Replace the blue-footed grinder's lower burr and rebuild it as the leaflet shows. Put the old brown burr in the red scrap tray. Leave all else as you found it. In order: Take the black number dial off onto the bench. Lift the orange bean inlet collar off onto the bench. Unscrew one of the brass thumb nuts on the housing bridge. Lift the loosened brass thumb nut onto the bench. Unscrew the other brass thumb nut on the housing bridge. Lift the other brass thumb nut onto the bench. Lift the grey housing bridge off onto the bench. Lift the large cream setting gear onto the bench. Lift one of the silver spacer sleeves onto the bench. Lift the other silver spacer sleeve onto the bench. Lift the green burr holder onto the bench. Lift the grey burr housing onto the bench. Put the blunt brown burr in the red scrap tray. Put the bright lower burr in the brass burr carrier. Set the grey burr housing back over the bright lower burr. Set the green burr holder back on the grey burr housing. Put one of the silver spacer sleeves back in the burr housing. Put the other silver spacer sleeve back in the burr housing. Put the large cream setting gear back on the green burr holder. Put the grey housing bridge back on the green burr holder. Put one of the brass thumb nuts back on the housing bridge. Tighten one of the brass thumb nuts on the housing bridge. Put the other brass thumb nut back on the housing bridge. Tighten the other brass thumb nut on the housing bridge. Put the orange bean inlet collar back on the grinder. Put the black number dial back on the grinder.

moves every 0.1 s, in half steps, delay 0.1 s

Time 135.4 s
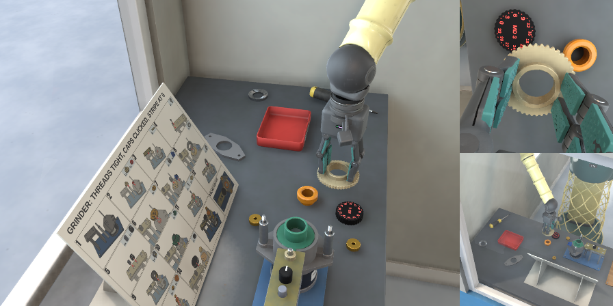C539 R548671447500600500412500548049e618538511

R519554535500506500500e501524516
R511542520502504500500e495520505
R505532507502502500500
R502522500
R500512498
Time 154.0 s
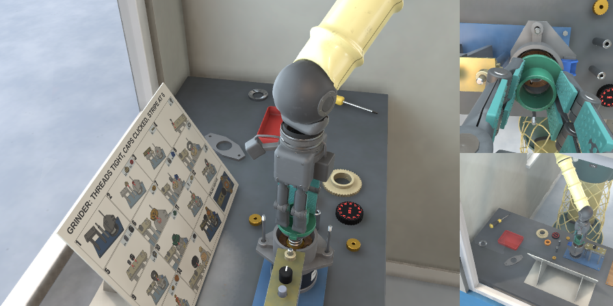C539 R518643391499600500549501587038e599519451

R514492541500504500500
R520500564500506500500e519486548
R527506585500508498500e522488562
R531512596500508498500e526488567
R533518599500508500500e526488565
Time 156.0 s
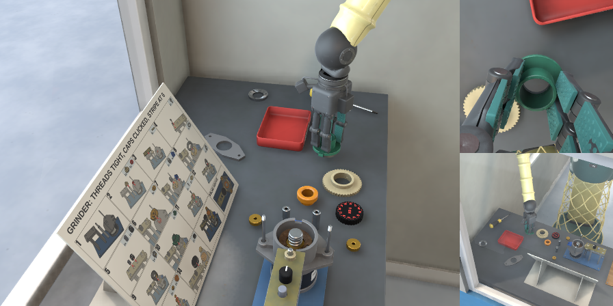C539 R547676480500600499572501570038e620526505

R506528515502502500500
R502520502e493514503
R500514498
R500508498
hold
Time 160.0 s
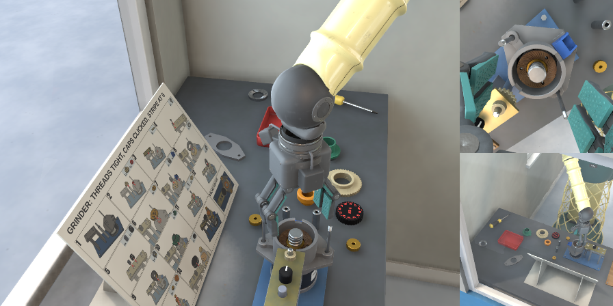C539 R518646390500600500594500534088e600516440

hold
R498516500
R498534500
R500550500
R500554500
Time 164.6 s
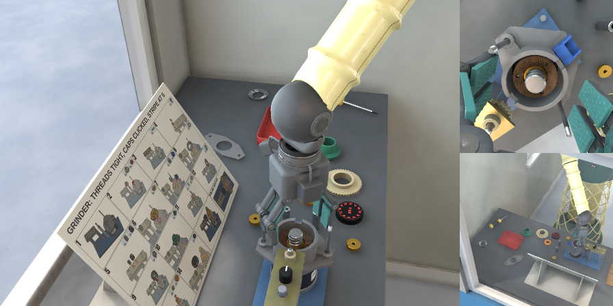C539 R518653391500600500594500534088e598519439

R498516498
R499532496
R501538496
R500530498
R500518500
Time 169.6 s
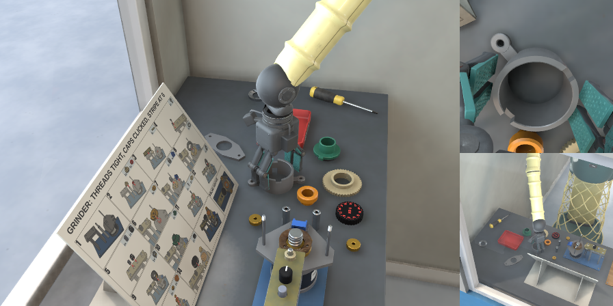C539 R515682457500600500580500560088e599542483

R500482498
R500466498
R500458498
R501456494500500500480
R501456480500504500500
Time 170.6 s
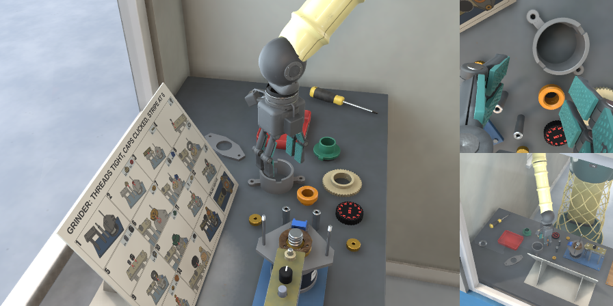C539 R515659441499600500585501552068e603525474

R504446414500512498500e504464452
R504450412500512500500e502466448
R505456408500512500500
R506462404500512500500
R506472402498512500500e496482437
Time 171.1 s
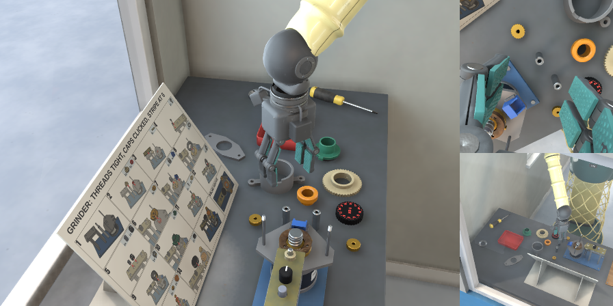C539 R516647419500600500590500543068e603517462

R504482403498512500500e494490438
R505494408500510500500e490498438
R504504414500510500500
R503508432500508500500
R502506454500506500500
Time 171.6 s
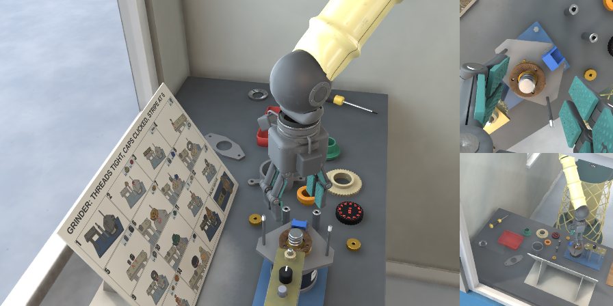C539 R517645393500600500594500533068e601515441

R502502478
R501500494
hold
hold
R502518498
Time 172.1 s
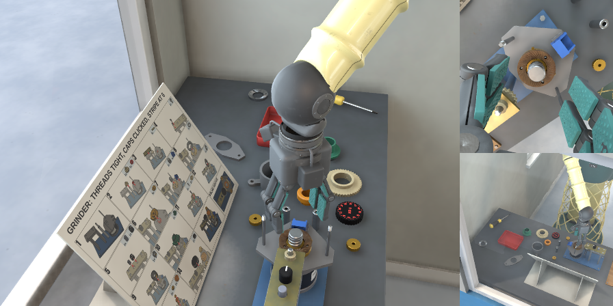C539 R517645390500600500595500532068e600515439

R502538500
R500554500498500500500e482532501
R500558500e479536503
R500552500e484530497
R500540500e489522494
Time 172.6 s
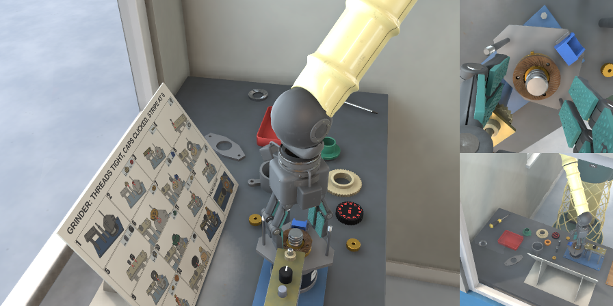C539 R518657390500600499595500532068e597521438

R500522498e493514495
R500508498e498504498
R500502500
hold
R502500500500500500460
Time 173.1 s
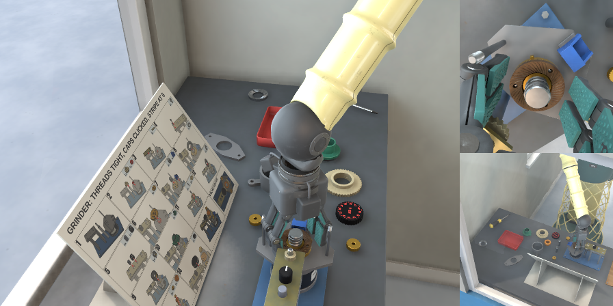C539 R518661390500600499595500532068e595524437

R502500500500500500460
R500498500500500500460
R500500500500500500490
R500498500500500500490
R500488500500500500490
R500476500
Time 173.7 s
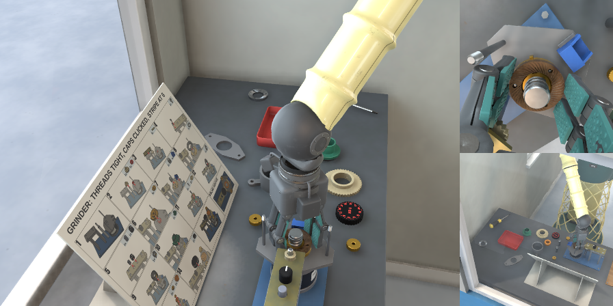C539 R518661390500600499595500532055e595524438

R500454498
R502436498e518466511
R502432500e520464513
R502442502e518470511
R500462510500498500500e514480512
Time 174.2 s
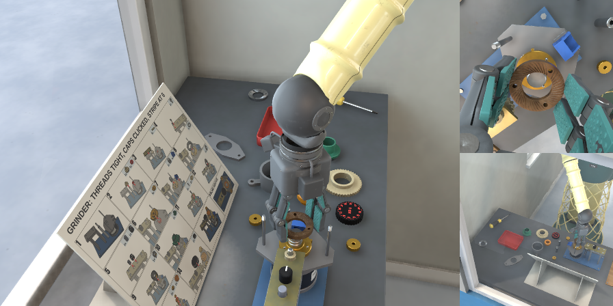C539 R518647390499600499595501532055e600515440

R500480522500496500500e509490522
R502492549500492500500e506494539
R504502576500488500500e507498556
R505510594500486500500e509504570
R506516602500484498500e510510577
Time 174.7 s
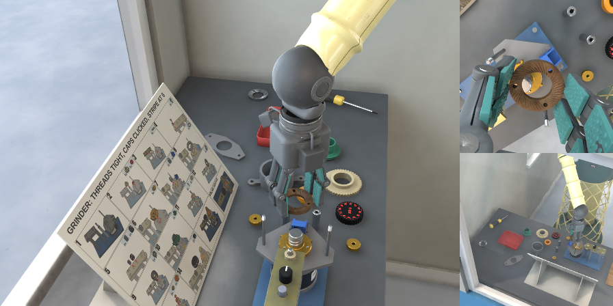C539 R518644403499600499592501539055e603514452

R503518604500484500500e510512577
R503522604500484500500e510514575
R505524604502484500500e510516573
R505526604502484500500e513520571
R506528602500482500500e515524571
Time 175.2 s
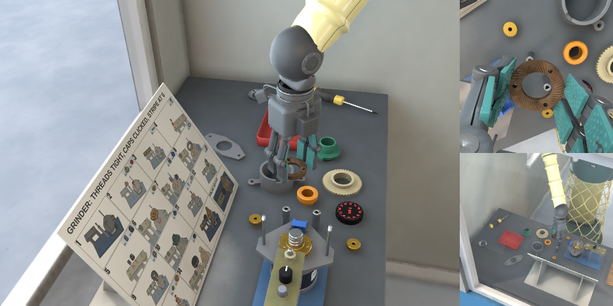C539 R520650431500600499585501552055e606518473

R506528602500482500500e515526569
R504530602500484500500e515526567
R504530600500484500500e516530565
R504532600502484500500e518532566
R504532600502484500500
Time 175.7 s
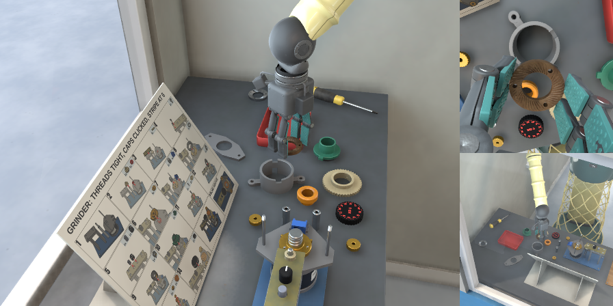C539 R521659460500600499576501565055e611526492

R506532600500484500500
R504532602500484500500
R504532600500484500500e521540558
R504532600502484500500e523544558
R504532598502484502500
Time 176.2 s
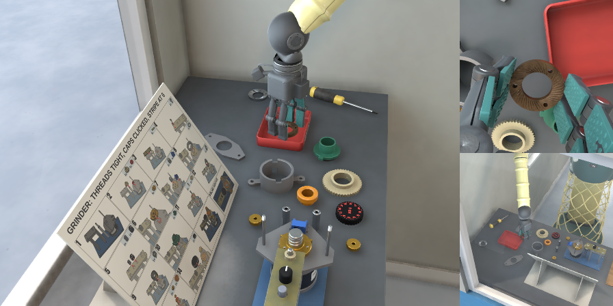C539 R522668487500600499565501576055e616537508

R506528590500484500500
R503520569500488500500
R502514547502492500500
R500506522
hold
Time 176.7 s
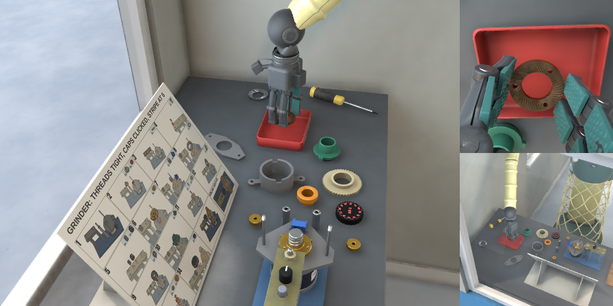C539 R523674507500600499556500583055e619544515

R500496498
hold
R500500498
R500512498
R500526498500500502500
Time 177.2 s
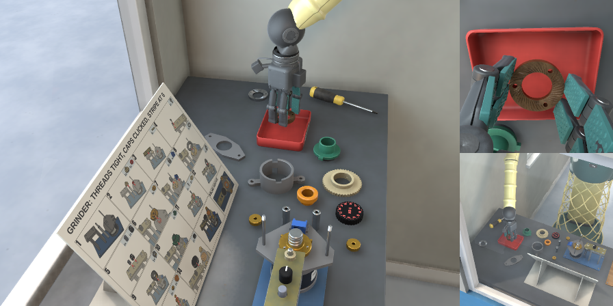C539 R523675507500600500556500583055e619545515

R502536498e493524505
R502540498e489528502
R500532500e492520499
R500522498e494518501
R500512498e496510499
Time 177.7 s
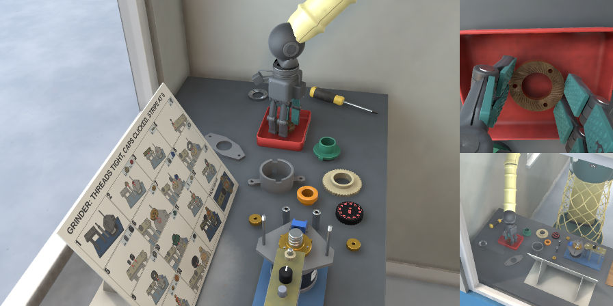C539 R523684507500600499556501583055e617550515

R500508498
hold
hold
R500508498500500500513
hold
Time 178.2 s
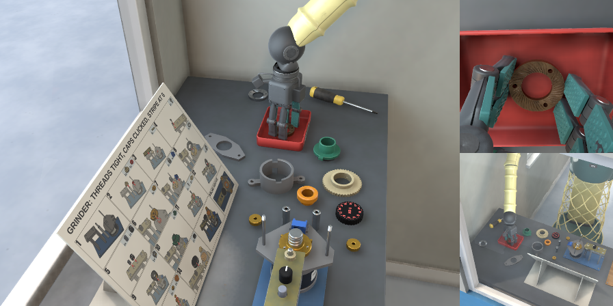C539 R523685507499600500556501583055e616551515

hold
hold
R502490498
R502474498
R500460500
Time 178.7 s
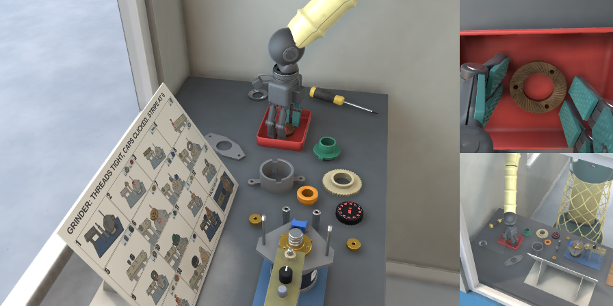C539 R523685507499600500556501583068e617549515

R500454500
R499456508
R492462523e514492512
R486470546e511508518
R479472569e511516520
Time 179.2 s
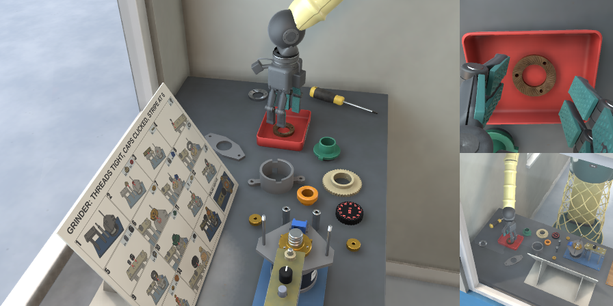C539 R522674510499600500556501583068e620546517

R474476585e507526519
R471486591
R471496592
R471506592
R471512591
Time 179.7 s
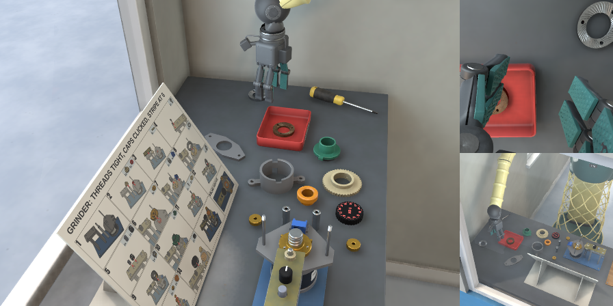C539 R515670534500600499556501583068e620556520

R474516587
R476516571e481562495
R483514552e486554498
R491508529e490530496
R496502510
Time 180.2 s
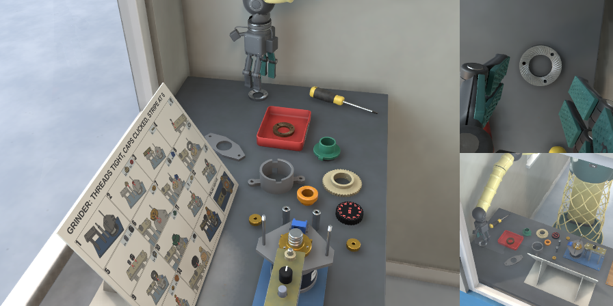C539 R510674554500600499556501583068e615570519

hold
hold
hold
R496512497500510500500
R495526495500518500500
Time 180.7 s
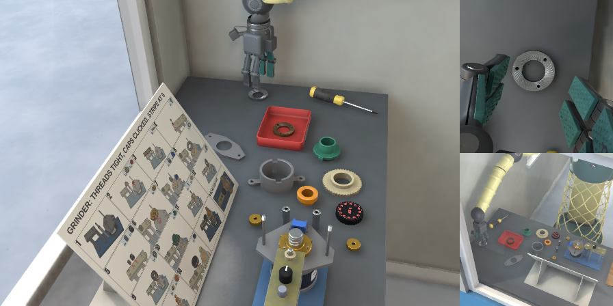C539 R509674555499600500557501582068e615571518

R495538493500516498500
R497540495500510500500
R499534496
R502524500502502500500
R500512500
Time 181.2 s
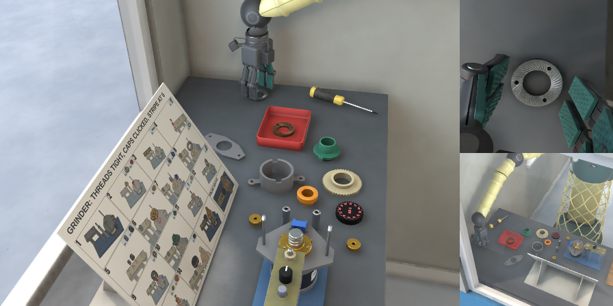C539 R508684554500600499565501576068e612578516

R500506498
hold
R502498498500500500460
R500498498500500500460
R500498498500500500460
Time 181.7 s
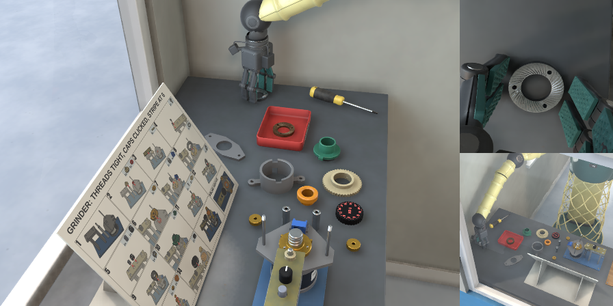C539 R508686554500600500565500576058e611578515

R500500498500500500490
R500498498500500500490
R500488498500500500490
R500474498
R501450494500502500500
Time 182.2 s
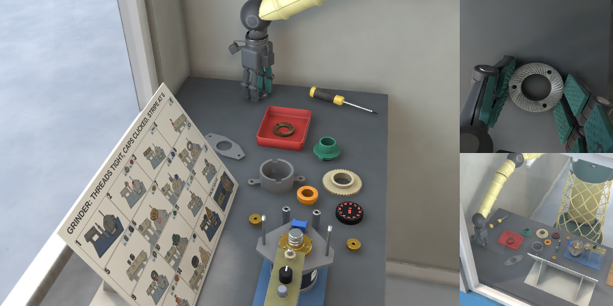C539 R508683554500600500565500576055e612576516

R503430484500506500500
R504420462500508500500e520430511
R506424438500508500500
R507438418500508500500
R508454402500510498500
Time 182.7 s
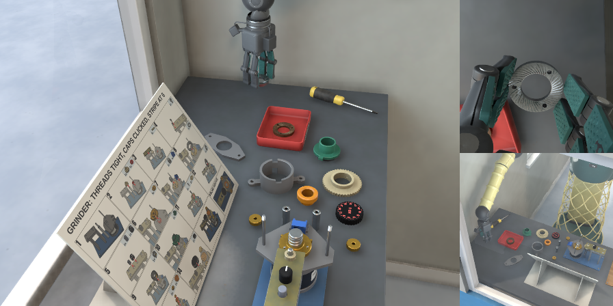C539 R509666542499600500570501571055e617557517

R507466394500510498500e503440482
R508472392498510498500
R508478392498510500500
R508478390498508500500
R510478390500508500500e493456468
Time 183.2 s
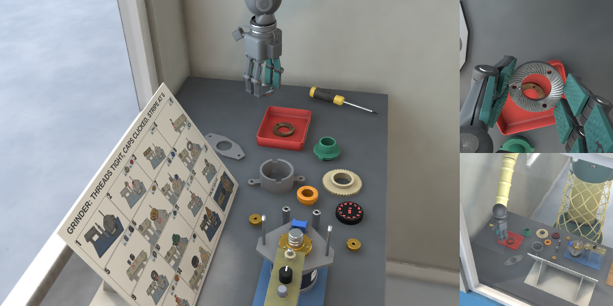C539 R511659513499600500576500565055e616542511

R508478390500510500500
R508480392498510500500
R508478392498510500500e487462457
R509480394500510498500e487464455
R507478394500508498500e486464451
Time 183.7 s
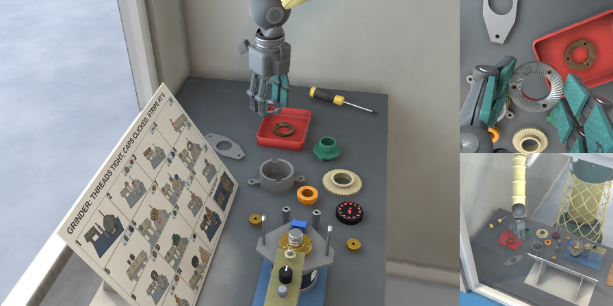C539 R513653484499600500582500557055e613530499

R508478392498508500500e486466449
R508478392498510500500e487466445
R509478394500510500500e487468443
R507478394500510500500e485470441
R507480394500508500500e485474441
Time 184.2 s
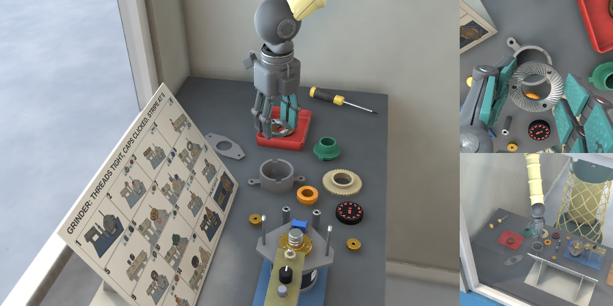C539 R514648455499600500587500550055e609521484

R508482392500508500500e486476439
R508484392500510500500e486478435
R507484394498510500500
R508488392498508500500
R508492392500508500500e487488429
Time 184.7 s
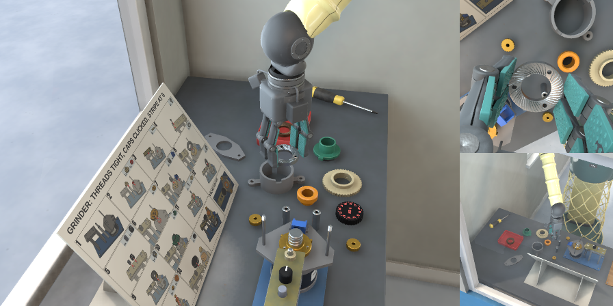C539 R516644429500600500590500543055e606516470

R508494392500510500500e487492429
R508498392500510500500e487494429
R509500396500508500500
R508504404500508500500
R504504426498506500500
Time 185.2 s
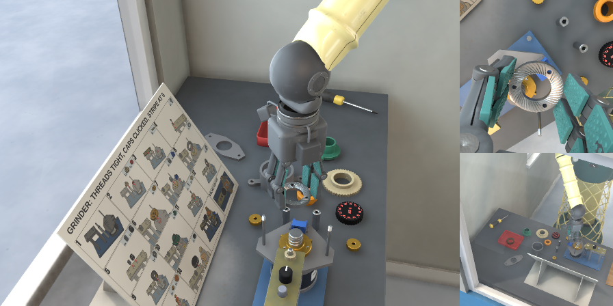C539 R518644397500600501594500534055e602514445

R505502446498504500500
R502500474e498502488
Re500502500
hold
hold
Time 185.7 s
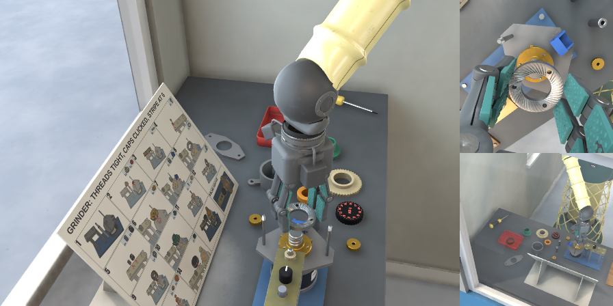C539 R518644390500600500595500532055e601515441

R498506502
R495514503
R496524501
R498532500
R500542500e487524496
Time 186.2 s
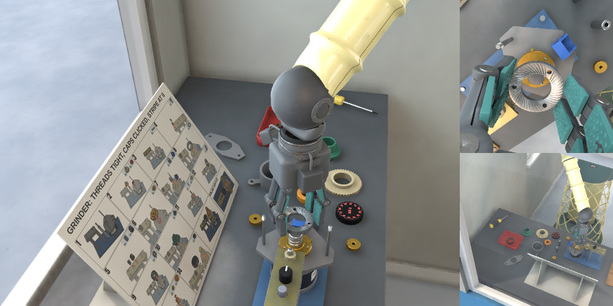C539 R517649390500600500595500533055e599518440

R500548500e485526495
R500546500e485526493
R500540500e487522494
R500522500e492514497
Re498504500
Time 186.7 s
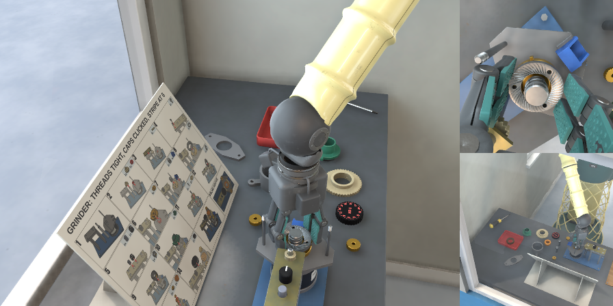C539 R517660391500600500595500533055e595524439

R500498498
hold
R503500496
hold
R504500501
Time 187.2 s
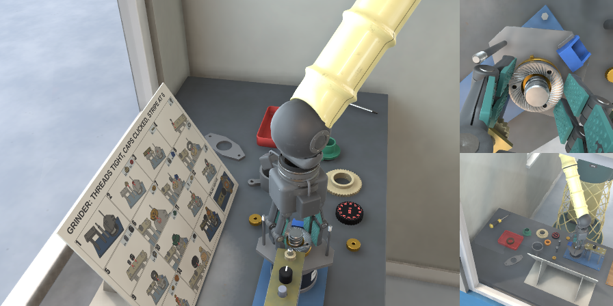C539 R518660390500600500595500532055e595524438

R502500502
R499500504
hold
R500504500
R500508498
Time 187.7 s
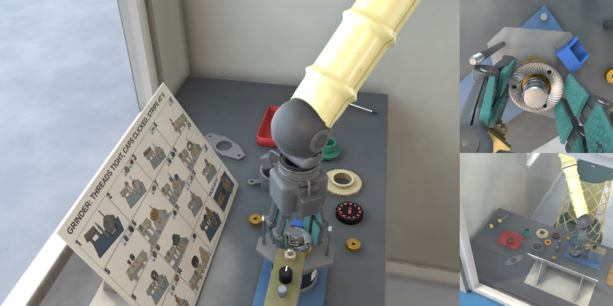C539 R518661391500600500595500533055e595524439

R500508498
hold
hold
R500504498500502500513
hold
hold
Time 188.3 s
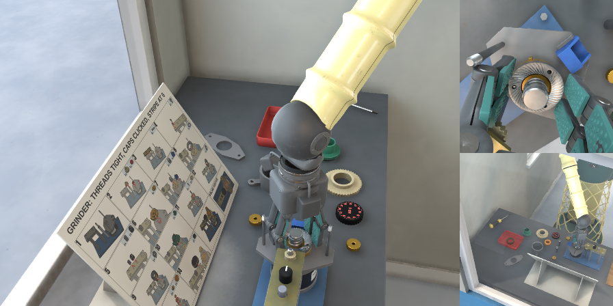C539 R518662390500600500595500532068e595525438

R500500500
R500488500
R500472500
R500452500e514474510
R502438500e520466513
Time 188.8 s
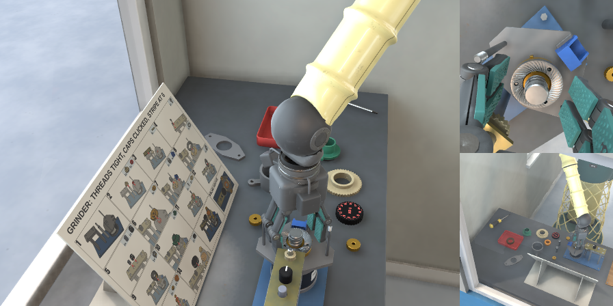C539 R517656390500600500595500532068e597521439

R502434500e520464511
R500446500e517472509
R498458510500498500520e514478514
R498470526500496500500e512484524
R498480552500492500500e512490540
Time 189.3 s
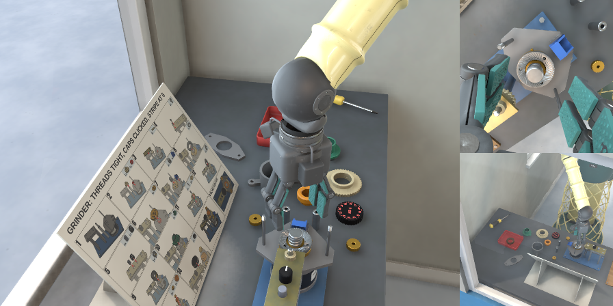C539 R517643393499600500594501533079e601514443

R498492577500490500500e509498556
R495510592500490500500e505508568
R494526596500488498500e501518567
R497540595500488498500e498526564
R495548592500488500500e496530560
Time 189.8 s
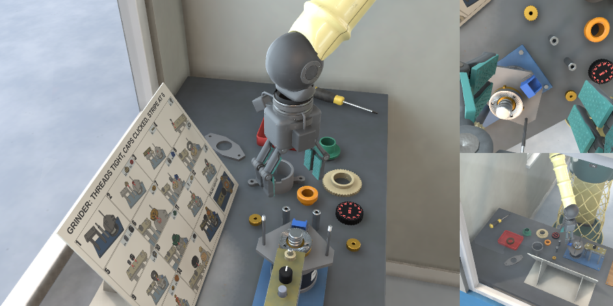C539 R516647417500600500590500543088e603517460

R496552588502488500500e495536556
R496556586502488500500
R494558586500488500500
R494560586500488500500
R495556582500488502500e498544552
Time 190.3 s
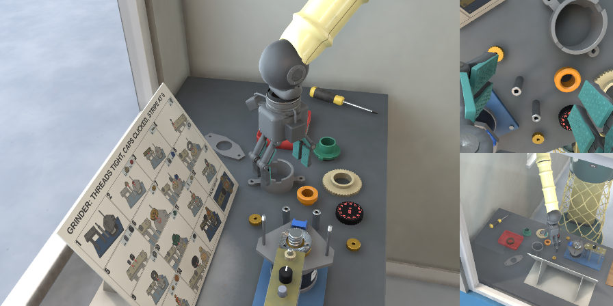C539 R515662441500600500585500553088e601528475

R497550581500490502500e500542551
R499540571502490500500e501536543
R498528552502492500500e501528531
R497516530e501514516
hold
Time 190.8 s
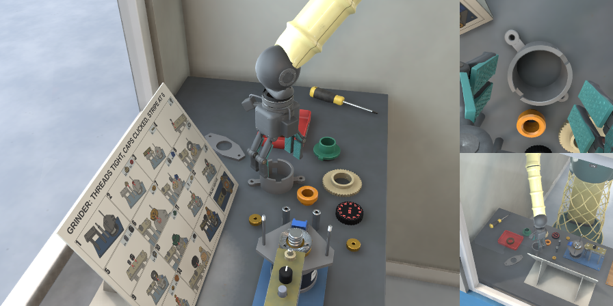C539 R514672457500600500581500559088e602537485

R500498500
hold
hold
R502516498
R502532498500498500500
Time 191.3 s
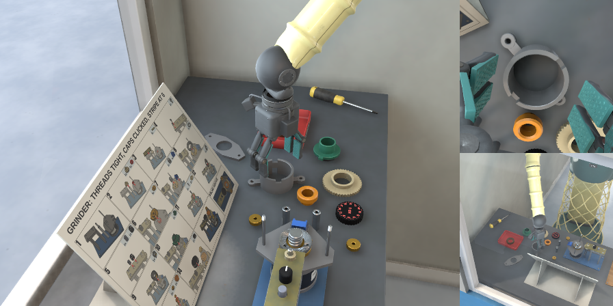C539 R514674458500600500581500559088e601537485

R500538498
R500534498
R500522498
R500508498
hold
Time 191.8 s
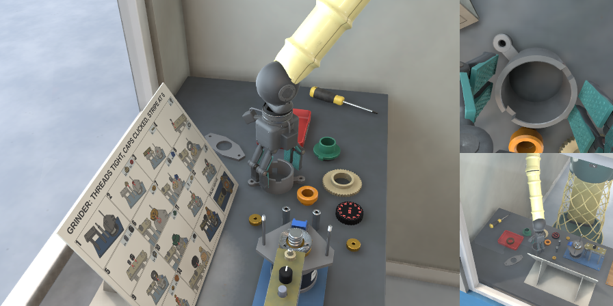C539 R514681457500600500580500560088e599541484

R502500500500500500460
R502500500500500500460
R500500500500500500460
R500500498500500500490
R500498498500500500490
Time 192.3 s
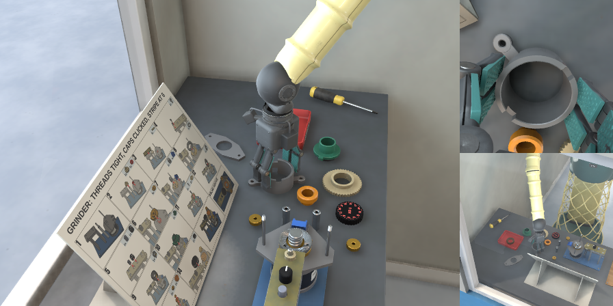C539 R514681457500600500580500560076e599541484

R500488498500500500490
R500474498
R501450494500504500500e515472507
R503430484500508500500
R503424460500508500500
R504428436500510500500
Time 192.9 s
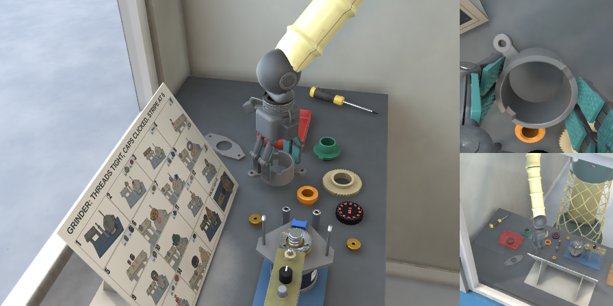C539 R515669455499600500582501557076e603532483

R505436418500510498500e503452454
R505442408500510498500e500458449
R505444406500512500500e501460445
R505444406500512500500e503460442
R507444406500510500500e503464442
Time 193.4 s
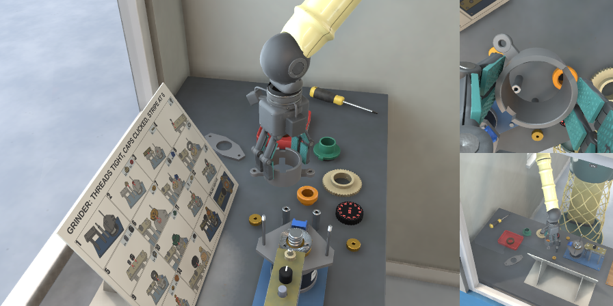C539 R516653432499600500588501548076e603520468

R508446404500510500500e503466442
R506452404500512500500
R504458399498512500500
R506470400498510500500e498484437
R507482406500510500500e494492438
